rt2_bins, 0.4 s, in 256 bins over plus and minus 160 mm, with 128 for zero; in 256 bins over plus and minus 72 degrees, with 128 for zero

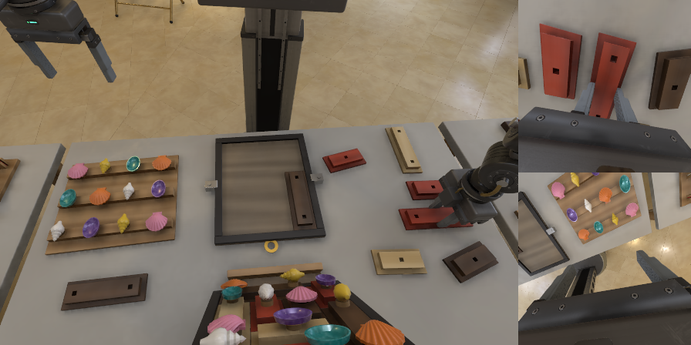R 404 -348 1072, 0 0 -100, 0 -100 0, 110. L 505 451 803, 0 0 -100, 99 15 0, 35. Camera 807 32 1393, -54 -4 -84, -9 100 1

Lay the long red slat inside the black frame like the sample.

0 128 128 128 128 128 128 0 130 108 158 128 128 128 184
